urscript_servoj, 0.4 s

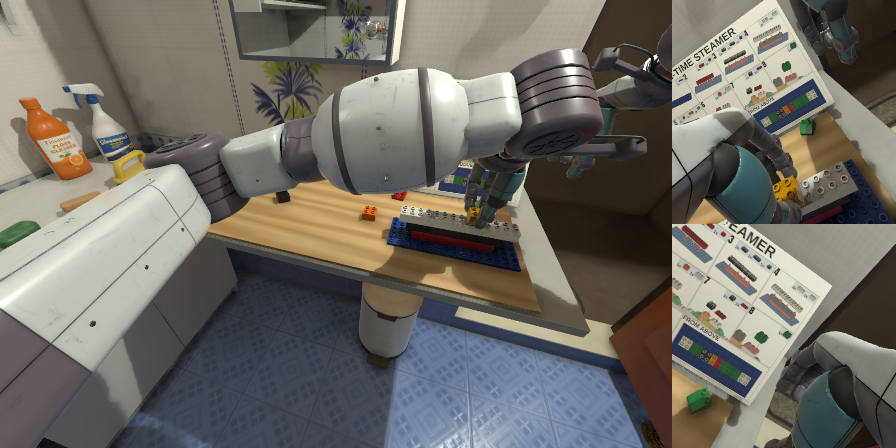R joints 150 58 -104 97 76 -69 49, 846 -347 162, 0 0 -100, 99 -12 0, 58, tips 21 19 153, 34 97 154, 9 97 154. L joints 121 13 -75 105 48 -100 80, 725 -171 98, 5 -1 -100, -100 4 -5, 25, tips 23 -32 153, 35 -77 155, 9 -79 154. Torso joints 277. Base. Head 11 38. Camera 263 17 389, 77 15 -61, 20 -98 0
servoj([2.6138, 1.0131, -1.8086, 1.6957, 1.3257, -1.2069, 0.8505]) # right
rq_move(131) # right
set_thumb([0.021, 0.019, 0.153]) # right
set_index([0.034, 0.097, 0.154]) # right
set_middle([0.009, 0.097, 0.154]) # right
servoj([2.1131, 0.2241, -1.3020, 1.8303, 0.8377, -1.7523, 1.3901]) # left
rq_move(201) # left
set_thumb([0.023, -0.032, 0.153]) # left
set_index([0.035, -0.077, 0.155]) # left
set_middle([0.009, -0.079, 0.154]) # left
set_torso([0.277])
set_base([0.000, 0.000, 0.0000])
set_head([0.1977, 0.6602])

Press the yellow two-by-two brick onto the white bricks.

servoj([2.6102, 1.0112, -1.8100, 1.6922, 1.3254, -1.2040, 0.8497]) # right
servoj([2.1047, 0.2288, -1.3188, 1.8296, 0.8293, -1.7366, 1.3951]) # left
rq_move(232) # left
set_thumb([0.027, -0.069, 0.140]) # left
set_index([0.031, -0.056, 0.148]) # left
set_middle([0.008, -0.063, 0.147]) # left
set_torso([0.278])
set_base([0.000, 0.000, -0.0003])
